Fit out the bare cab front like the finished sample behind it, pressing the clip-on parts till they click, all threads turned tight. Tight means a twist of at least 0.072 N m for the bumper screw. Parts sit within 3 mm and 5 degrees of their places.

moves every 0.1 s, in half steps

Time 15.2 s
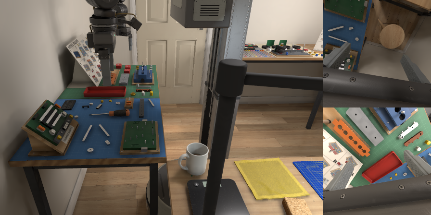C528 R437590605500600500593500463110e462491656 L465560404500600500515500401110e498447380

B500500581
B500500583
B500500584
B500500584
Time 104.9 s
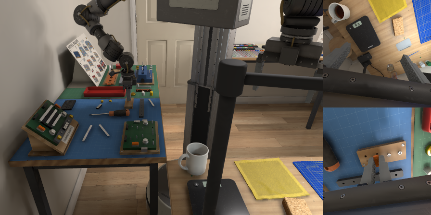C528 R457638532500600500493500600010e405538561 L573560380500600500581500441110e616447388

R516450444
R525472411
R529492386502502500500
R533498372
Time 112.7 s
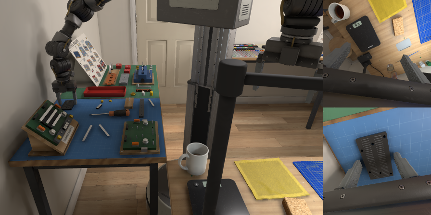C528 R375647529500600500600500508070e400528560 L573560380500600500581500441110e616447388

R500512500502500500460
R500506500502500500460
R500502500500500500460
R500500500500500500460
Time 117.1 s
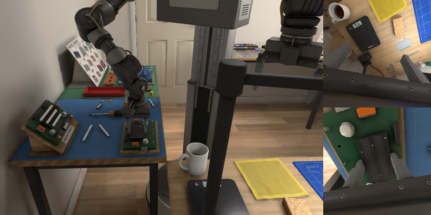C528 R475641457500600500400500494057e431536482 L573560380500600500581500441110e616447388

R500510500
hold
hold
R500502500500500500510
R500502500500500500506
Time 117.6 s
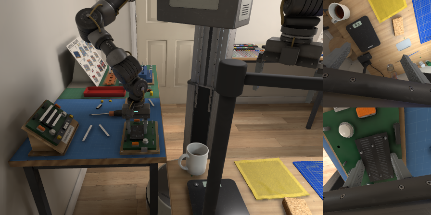C528 R475642457500600500400500494057e431537483 L573560380500600500581500441110e616447388

hold
hold
R500498500
R500486500
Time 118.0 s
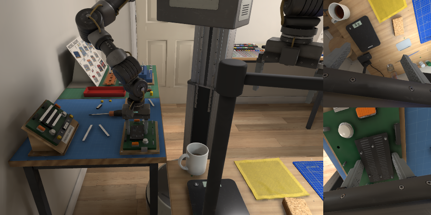C528 R475642456500600500400500494063e431537483 L573560380500600500581500441110e616447388

R498472501
R491462504500496500500
R477462509502490500500
R448474516502478500500
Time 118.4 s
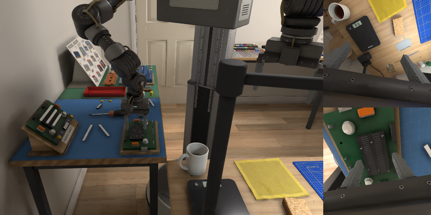C528 R474637457500600500400500493063e428533483 L573560380500600500581500441110e616447388

R419490525500466500460
R397500529500460500460
R388502533500458500460
R386510533500458500474
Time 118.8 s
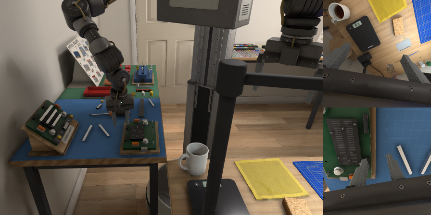C528 R454635462499600500406499467033e416526491 L573560380500600500581500441110e616447388

R395520531500458500500
R419526525500466500500e469502548
R448524516500476500500e483512535
R475516508500488500500
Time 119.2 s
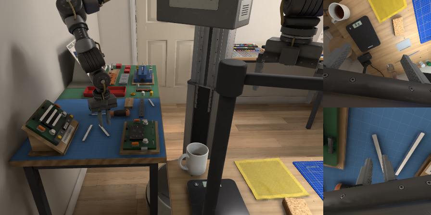C528 R439638467500600500415500447021e409526500 L573560380500600500581500441110e616447388

R491504502
hold
hold
hold
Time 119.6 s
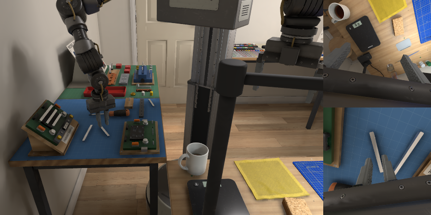C528 R436640468500600500417500444021e409526501 L573560380500600500581500441110e616447388

R500514498
R500528498
R500536500
R500532500
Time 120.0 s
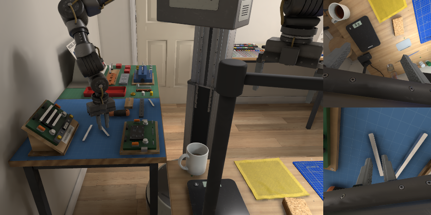C528 R436644467500600500417500444021e411529501 L573560380500600500581500441110e616447388

R500522500
R500514502500500500479
hold
R500502500
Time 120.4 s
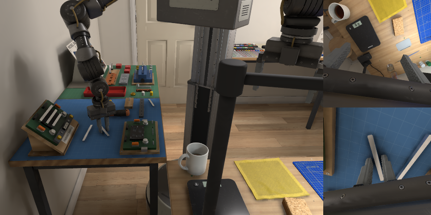C528 R436648467500600500417500444013e412531501 L573560380500600500581500441110e616447388

hold
hold
hold
R500498500
R502484500
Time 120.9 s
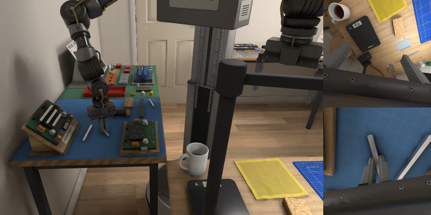C528 R436647467500600500417500444008e412531500 L573560380500600500581500441110e616447388

R507466498500502500500
R527446492500512500500
R551436486500524500500
R580446477500532500500
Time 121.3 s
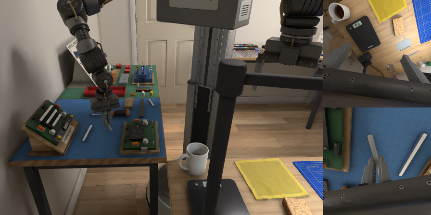C528 R443637465500600499412499453008e410527500 L573560380500600500581500441110e616447388

R601468470500538500500
R609488468502540500500
R607498470502540499500
R598506472500538498500
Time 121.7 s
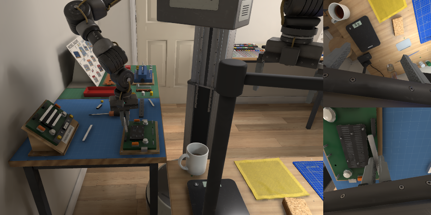C528 R464634459500600500402500479008e420531490 L573560379500600500581500441110e616447388

R585512476500534500500e560530458
R555516485500524500500e547522471
R531518491500514500500
R511512497
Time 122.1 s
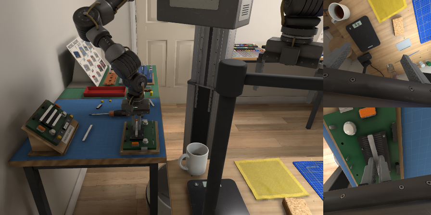C528 R475637456500600501400500494008e429536484 L573560380500600500581500441110e616447388

R502504500498502500500
R498500501
hold
hold
hold
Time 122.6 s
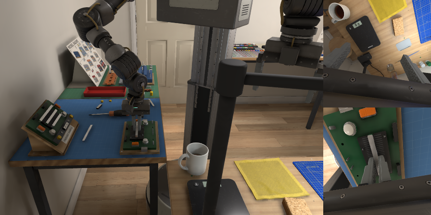C528 R475637457500600500400500494008e429536484 L573560380500600500581500441110e616447388

R498500501
R498502501
R498506501
R500508502
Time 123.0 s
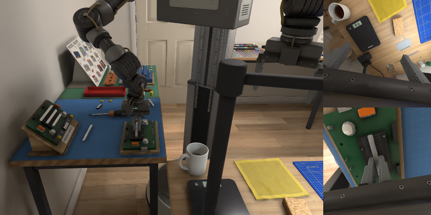C528 R474638457500600500400500494008e429537484 L573560380500600500581500441110e616447388

R500508500
R500510500
R500512500
R500518500
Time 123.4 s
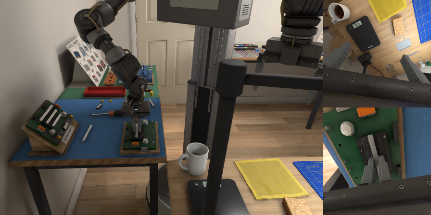C528 R474640457500600500400500494008e430538484 L573560380500600500581500441110e616447388

R500522500
R498522500500500500500
hold
hold
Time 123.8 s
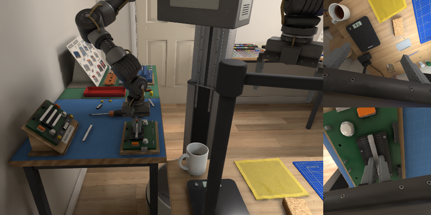C528 R475640457500600500400500494008e430538484 L573560380500600500581500441110e616447388

R498510500
R498500501
R498498501
hold
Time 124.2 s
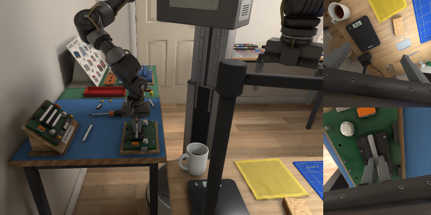C528 R475640457500600500400500494008e430538484 L573560379500600500581500441110e616447388

hold
R498498500500500500510
R498498500500500500506
hold
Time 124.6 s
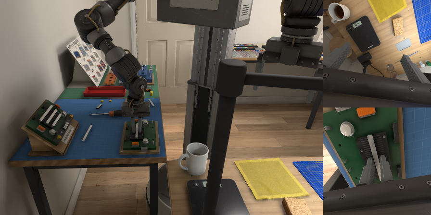C528 R474640457500600500400500494018e430538484 L573560380500600500581500441110e616447388

hold
R502496500
R502486500
R498476501
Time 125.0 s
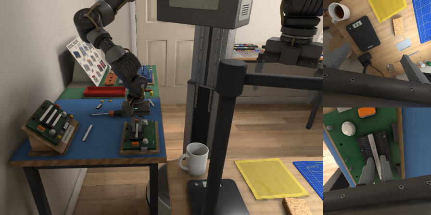C528 R475638457500600500400500494014e430537484 L573560380500600500581500441110e616447388

R481474503
R462480505500502500500
R432490507500504500500
R404496510500504500507
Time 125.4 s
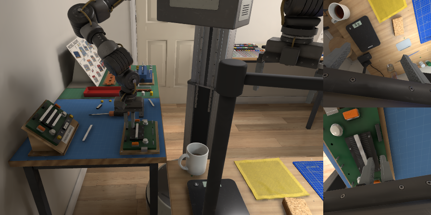C528 R467635457500600500400500496014e424533487 L573560379500600500581500441110e616447388

R387500514500504500500
R380500517500504500500
R379500514500504500500
R381502513500504500500
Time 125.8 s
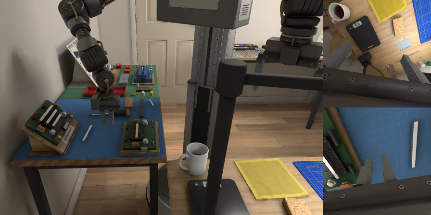C528 R441635460500600500400500499021e412528498 L573560380500600500581500441110e616447388

R387512514500504500500
R391520513500504500500
R417524510
R447522507500502500500
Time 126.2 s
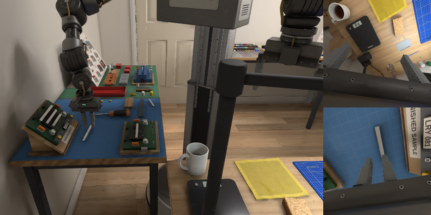C528 R422638462500600500400500501021e407527505 L573560380500600500581500441110e616447388

R475514502
R492506500
hold
hold
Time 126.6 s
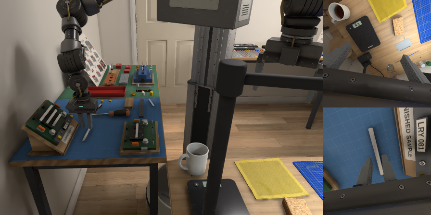C528 R420640463500600500400500501021e408528506 L573560380500600500581500441110e616447388

hold
R500514500
R500528500
R502536500500500502500
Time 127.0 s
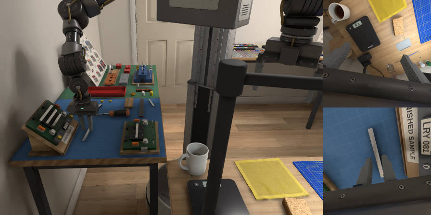C528 R420643463500600500400500501021e409530505 L573560380500600500581500441110e616447388

R500530500
R500524500
R500514500
R500506500
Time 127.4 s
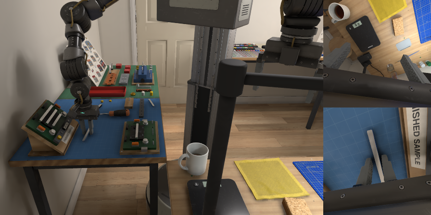C528 R420647462500600500400500501021e411533504 L573560380500600500581500441110e616447388

hold
hold
R500500500500500500479
hold
hold
